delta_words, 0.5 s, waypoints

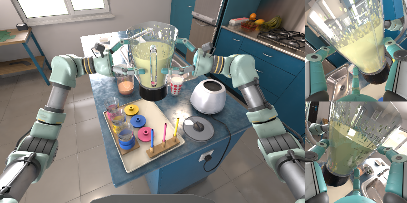R 58 252 487, -98 0 22, 22 0 98, 113, tips 0 -77 145, 48 42 146, -46 29 147. L -52 255 487, 97 0 22, 22 0 -97, 114, tips 0 78 146, 44 -43 146, -47 -29 147. Base. Head 0 43. Camera 643, 0 69 73, 100 0 0

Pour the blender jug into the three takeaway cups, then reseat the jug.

R left 5 up 5 near 3 ccw 1 close 15t500510502i503488502m502496500 L right 17 up 8 near 3 cw 1 close 15t500489503i506514502m504504500 B498531471
